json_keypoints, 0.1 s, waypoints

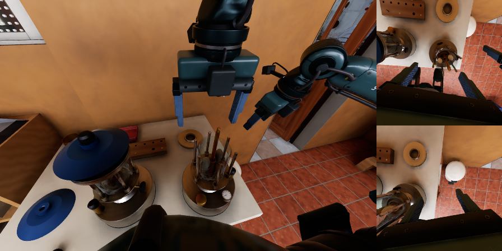R 380 -318 230, 30 10 -95, 33 -95 0, 79. L 308 -108 332, 7 -1 -100, -15 -99 0, 101. Base. Camera 112 -20 488, 75 -18 -64, -23 -97 0
{"right": {"points": [344.3, -330.8, 343.7, 363.9, -271.4, 229.9, 396.4, -365.2, 229.8]}, "left": {"points": [299.7, -106.2, 451.5, 299.1, -167.2, 331.9, 316.6, -47.9, 331.7]}, "base": [0.0, 0.0, 0.000]}

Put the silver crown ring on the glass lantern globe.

{"right": {"points": [379.1, -299.9, 317.0, 392.0, -240.8, 201.5, 428.1, -335.9, 201.7]}, "left": {"points": [296.8, -61.5, 473.7, 300.2, -123.8, 354.8, 319.5, -4.8, 354.2]}, "base": [-0.6, 0.2, 0.000]}
